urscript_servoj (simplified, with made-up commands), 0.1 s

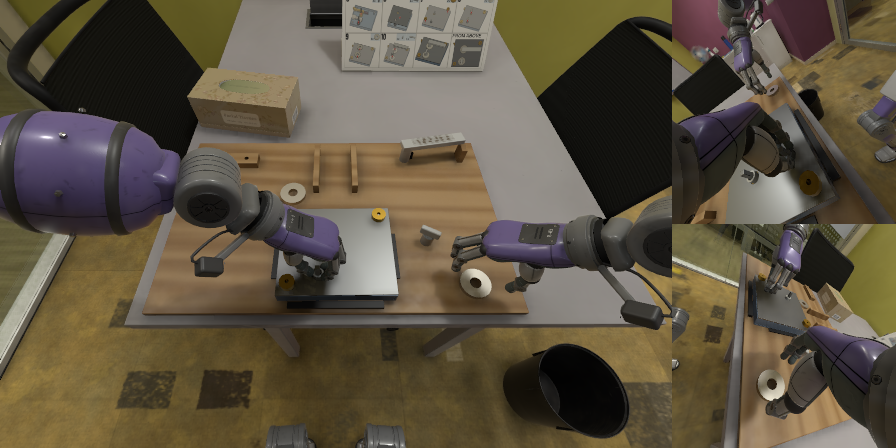R joints 61 86 -62 127 85 -33 -28, 358 -239 797, 0 0 -100, 50 87 0, 70, tips 15 5 124, 24 89 126, 7 89 125, -10 40 66. L joints 112 46 -113 121 82 -31 -18, 365 30 794, -1 -3 -100, -1 100 -3, 9, tips 15 -34 124, 24 -59 126, 6 -57 125, -10 -43 56. Torso joints 382. Base. Head 0 58. Camera 170 0 1246, 53 0 -85, 0 -100 0
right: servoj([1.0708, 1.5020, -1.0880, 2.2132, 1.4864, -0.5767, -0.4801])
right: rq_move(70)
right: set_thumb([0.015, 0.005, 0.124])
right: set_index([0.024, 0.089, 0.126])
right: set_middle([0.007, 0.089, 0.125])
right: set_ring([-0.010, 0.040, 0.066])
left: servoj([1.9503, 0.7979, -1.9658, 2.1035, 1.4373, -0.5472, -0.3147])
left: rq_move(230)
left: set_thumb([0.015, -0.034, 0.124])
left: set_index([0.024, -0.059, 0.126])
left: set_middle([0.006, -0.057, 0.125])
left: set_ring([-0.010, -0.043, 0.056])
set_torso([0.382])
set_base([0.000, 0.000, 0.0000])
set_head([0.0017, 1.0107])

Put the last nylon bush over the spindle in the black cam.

right: set_index([0.024, 0.090, 0.126])
right: set_middle([0.006, 0.089, 0.125])
left: rq_move(255)
left: set_thumb([0.017, -0.044, 0.121])
left: set_index([0.022, -0.053, 0.123])
left: set_middle([0.006, -0.053, 0.123])
set_base([0.000, 0.000, -0.0005])
